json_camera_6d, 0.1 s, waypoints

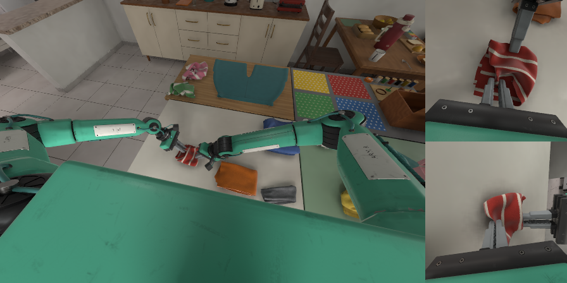R -76 79 741, -63 28 72, -75 -47 -47, 2. L -159 41 767, 56 54 63, -21 83 -52, 10. Base. Head 12 58. Camera 1502, 0 -53 -85
{"right": {"position": [-0.076, 0.079, 0.741], "rotation": [-0.210, 0.834, -0.510, -0.746, -0.474, -0.468], "gripper": 0.002}, "left": {"position": [-0.159, 0.041, 0.767], "rotation": [0.803, -0.154, -0.576, -0.214, 0.827, -0.520], "gripper": 0.010}, "base": [0.000, 0.000, 0.000], "head": [0.208, 1.013]}

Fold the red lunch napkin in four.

{"right": {"position": [-0.076, 0.079, 0.741], "rotation": [-0.210, 0.834, -0.510, -0.745, -0.474, -0.469], "gripper": 0.000}, "left": {"position": [-0.161, 0.035, 0.760], "rotation": [0.796, -0.159, -0.584, -0.214, 0.828, -0.518], "gripper": 0.006}, "base": [0.000, 0.001, 0.000], "head": [0.204, 1.013]}
